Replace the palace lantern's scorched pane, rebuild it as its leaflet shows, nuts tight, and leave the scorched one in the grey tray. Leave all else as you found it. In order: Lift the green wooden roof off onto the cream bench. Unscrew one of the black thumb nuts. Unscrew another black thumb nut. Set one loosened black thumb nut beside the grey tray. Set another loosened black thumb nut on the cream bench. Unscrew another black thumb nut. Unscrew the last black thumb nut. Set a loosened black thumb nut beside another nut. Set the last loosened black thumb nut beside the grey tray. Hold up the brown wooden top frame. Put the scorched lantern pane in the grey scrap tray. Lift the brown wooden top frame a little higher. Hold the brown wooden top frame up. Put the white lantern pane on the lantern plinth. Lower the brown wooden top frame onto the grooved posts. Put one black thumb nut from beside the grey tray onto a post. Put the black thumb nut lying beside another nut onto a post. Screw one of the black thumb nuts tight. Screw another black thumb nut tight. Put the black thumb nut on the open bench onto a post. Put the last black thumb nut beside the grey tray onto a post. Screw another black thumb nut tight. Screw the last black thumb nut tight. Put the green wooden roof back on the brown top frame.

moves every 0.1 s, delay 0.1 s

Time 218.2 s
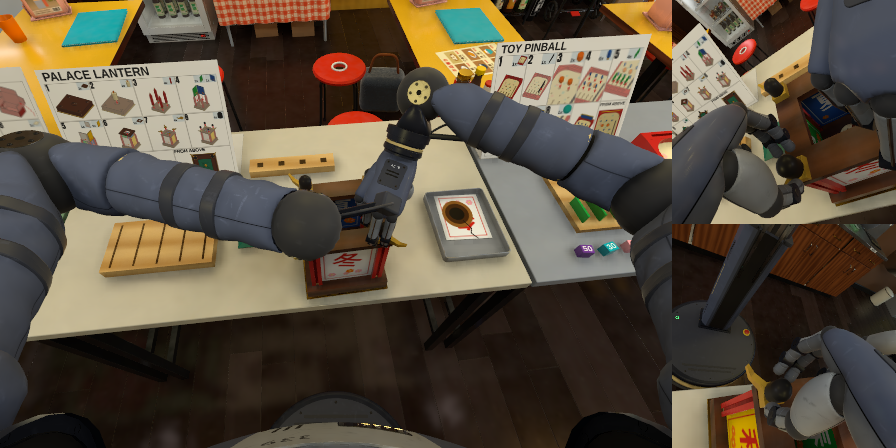C556 R522621329499600500457500410028t515526624i524569625m506569625r490540566l479539559e594575308 L490621325501600501531500405028t516475624i524432625m506431625r490460566l479461559e416570315 E500556

Rt500502499i500499499m500499499r500500499 L500500499t499492500m500504500
R500500499500501499500t501506498i499501499m500500499r500500498l500500499 Lt500501500i499503499
Rt501512496i499499499m500499498r500500497l500500497 L500500500500501500500t500496498i499505498m500502498r500500499l500500499
R500500500500510500500m500497498r500500497 L500500500500510500500t501491497i499508498m500505498r500500497l500500497
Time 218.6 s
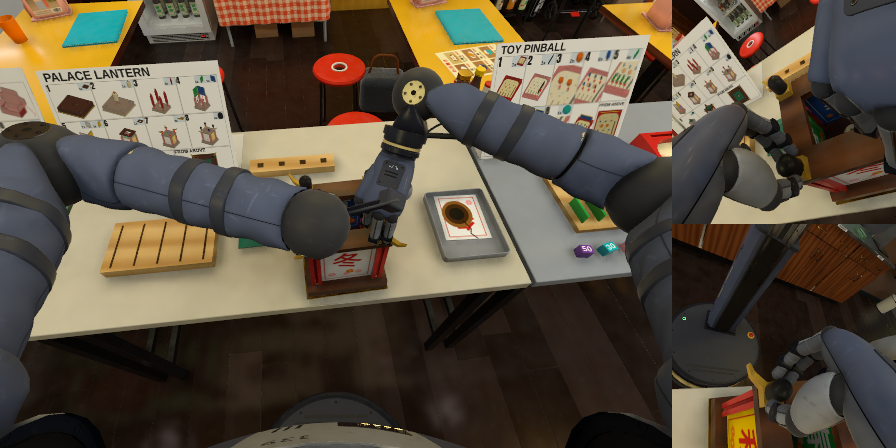C556 R522621329500600500458500409020t515529624i523565625m506564625r490540565l479539558e593575309 L490621325500600500533500405020t515472624i524438626m506437625r490460566l479461560e419568316 E500556

R500500499500530500500t501512497i500495499m500495498r500500497 L500500499500530500500t501487496i499508498m500506498e472484493
R500500498500547500500m500494498r500500497l501501498 L500499498500547500500i499507498m500504499r500500497l501500497
R500499498500553500500r500500497l501501498e540499472 L500499498500554500500t501487497m500504499r500500497l501499497
R500499499501553500500r500500497l501501498 L499500499500554500500i498508497r500500497
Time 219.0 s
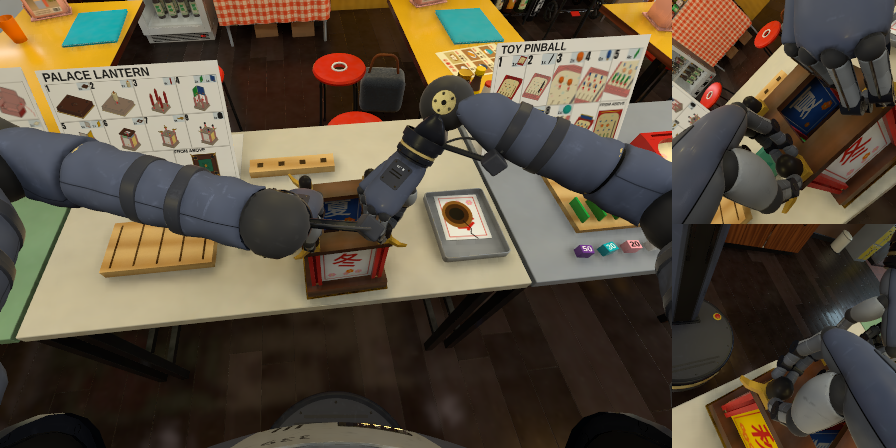C556 R522621329501600500413500451018t514531624i524564625m506564624r490540561l479540555e605576300 L490621325499600500472500404017t516471624i524438626m506438625r490460562l479461556e403561311 E500556

R500500499501552500500t503511497r500500497l500500498 L499500498500552500500m500505498r500500497l500500498e464478478
R500499499500548501500l500500498 L499500499499548499500r500500497l500500498
R500499499500540501500 L500500499499541499500
R499499500501534501500t504511497r500501498l500501498 L499499499500534499500
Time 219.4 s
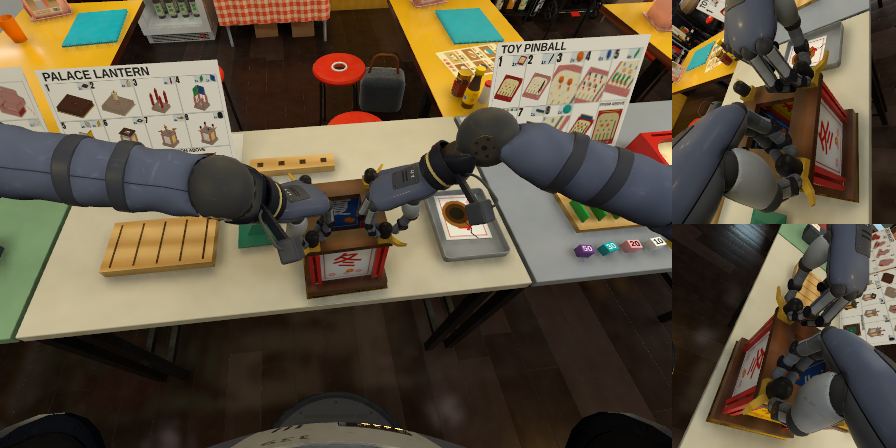C556 R522621329500600499402501519018t514531624i524564625m506564624r490540558l479540553e616574291 L490621325499600500416499446017t515470624i524438626m506438625r491460559l479460553e392551304 E500556

R499499500501532500500 L499500500500531499500r500499498l500499498
R500500499500530500500 L499500500500530499500
R500500499500529500500i499495498r499501499l500501499 L499499500500529500500
R500499500500529500500 L500500501500529500500r499499499l500499499e504518504
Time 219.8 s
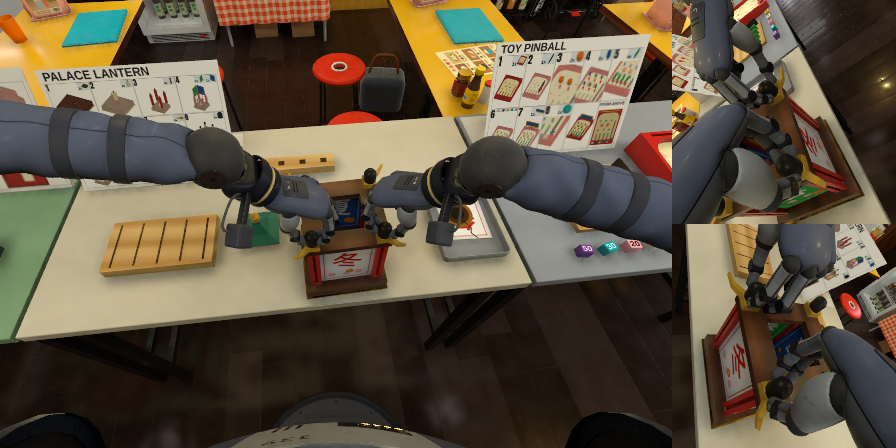C556 R522621329500600500421500562018t515531624i524564625m506564624r490541557l478541551e617576289 L489621325499600500401499490017t515470624i524438626m506438625r491459557l479459551e393546305 E500556

R499499500500531500500 L500500501500530500500e503534503
R499500500500538499500i499495499r500502499e481521510 L499499500500538500500e510542506
R499499500500546499500 L500500500500547500500r500498499
R500499500500552500500 L500500500500551500500
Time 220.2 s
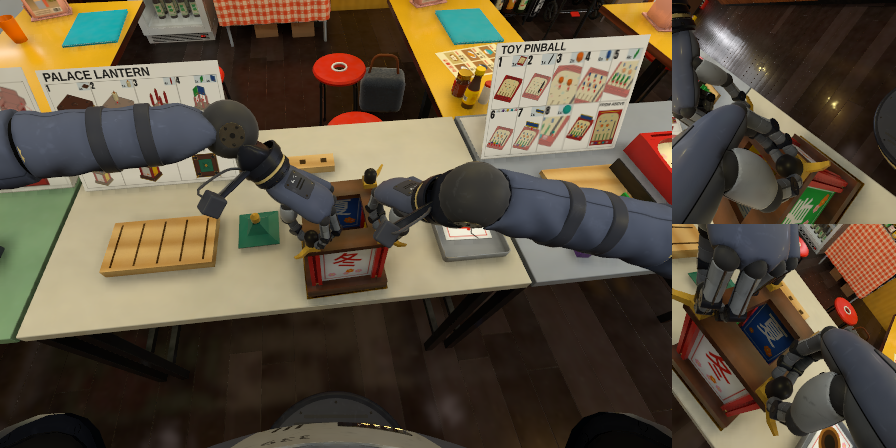C556 R522621329500600499468501595018t515531624i524564625m506564624r490543556l478542551e610585293 L490621325500600500411500546017t516470624i524438626m506438625r490458556l478459551e398561308 E500556

R500500500501552500500 L500500500500552500500
R500499499501535499500e464515517 L501500500500536500500
R499499499500514499500 L501499500500514501500
L499499499
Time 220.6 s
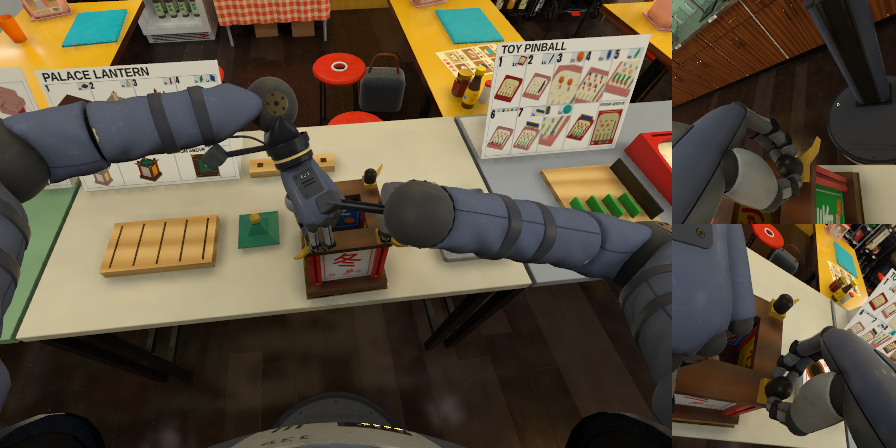C556 R522621329499600501519500598018t516531624i524564625m506564624r490543555l478542551e596592299 L490621325500600499446501584017t516470624i524438626m506438625r490457556l478459551e410564314 E500556

R500499499
hold
hold
hold
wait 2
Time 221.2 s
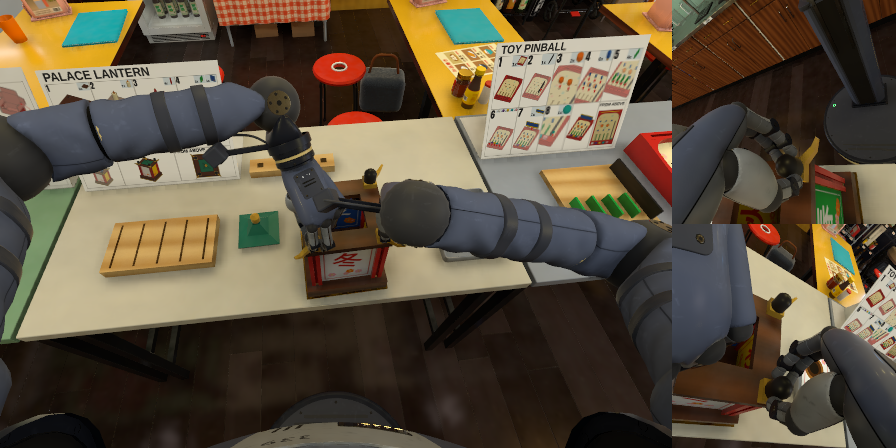C556 R522621329500600500519500598018t516531624i524564625m506564624r490543555l478542551e596592299 L489621325500600500446500584017t516470624i524438626m506438625r490457556l478459551e410564314 E500556

R500499499500501500500t501506498i499496499m500497499 L500499499500501500500t500493498i499505499m500503499
R500499499500498500500t500501500i500499500m500499500 L500500499500498500500t500499500i500501500m500501500
R500499500499478499500t500499500i500501500m500501500 L500500500501478500500t500501500i500499500m500499500
R500499499499457499500t500498500i500503500m500503500 L500500500501457500500t500502500i500497500m500497500e465496482
R500499498500448500500t500497500i500504500m500504500 L499500499500448500500t501503500i500496500m500496500
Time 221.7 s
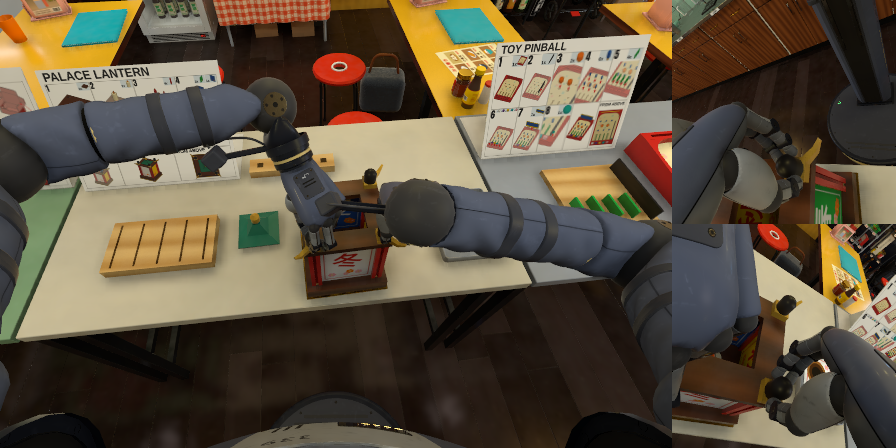C556 R522621329500600500506500600020t516529624i524565625m506564625r490543555l478542551e599590297 L490621325500600500435500576020t515472624i524438626m506437625r490457556l478459551e407564312 E500556

R500499499500447501500t500494500i500506500m500506500r500499501l500499501 L500499499500447499500t501506500i500492500m500493500r500501501l500501501e467483480
R501500500500453502500t499493500i500505500m500506500r500499502e529471484 L500499500500453499500t500506500i500491500m500492500r500501502l501503503
R501500500500460502500i500504500r500498506l501498505 L500499500500460499500m500494500r500502506l500502505
R501500501500464501500t499497500r500499504l500499504 L500500499500464499500i500497500r500501504e489496491
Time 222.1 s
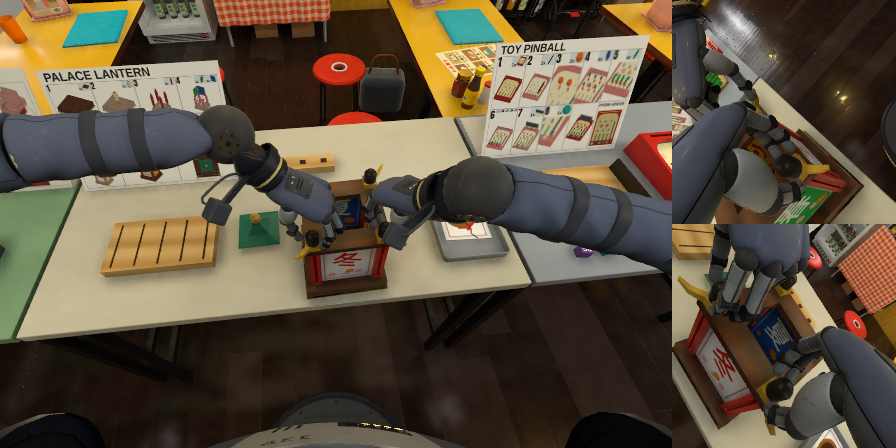C556 R522621329501600500430501571033t515523624i524571625m506571625r490542557l478541551e617576289 L489621325499600500400499502034t516478624i524428626m506429625r490458557l479461553e391556304 E500556

R500500501500464501500t500498500r500497505l501498506 L500500499500465499500l500500503e491508492
R500499500500464501500r500498504 L500500499500464500500r500502503l500499503
R500500500499464501500l501499504 L500500500500463500500r500502503
R500500500499460500500r500500502 L501500501500459500500r500501503l501500502
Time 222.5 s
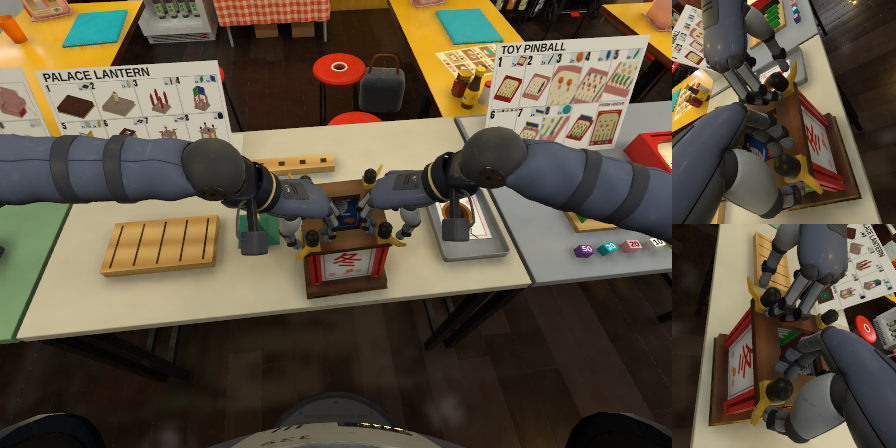C556 R522621329500600500403500524037t515521624i524573625m506573625r490539563l479539558e617573291 L489621325499600499413499450037t515479624i524427626m506427625r490460562l478461557e390561302 E500556

R500500501500455500500 L501500501501455500500
R500500501500451500500r500501501 L501499501501451500500r500499501l501500501
R500500500500447500500r500501501 L500500501500447500500t500499500i500503499m500501500r500499502l500500501e543519524
R499500500500445500500t500502500 L500500500500445501500t500498500
